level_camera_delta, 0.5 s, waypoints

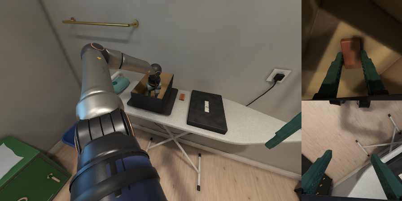R 263 209 76, 0 100 0, -42 0 91, 80. L 12 479 588, -4 98 19, -97 1 -26, 34. Camera 1402, 0 64 76, 100 0 0

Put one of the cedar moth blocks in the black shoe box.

R500500500 L500501500500499500518
